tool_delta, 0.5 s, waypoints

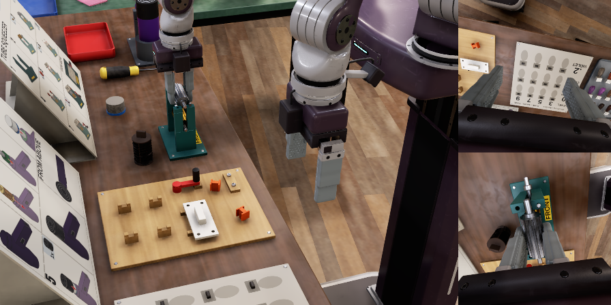R -107 655 1154, 0 100 0, 96 0 28, 27. L 113 517 697, 0 100 0, 29 0 -96, 94. Base. Camera 767, 0 57 82, 100 0 0

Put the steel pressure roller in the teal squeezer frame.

R500500504501500500473 L499501500499500500500 B501501499
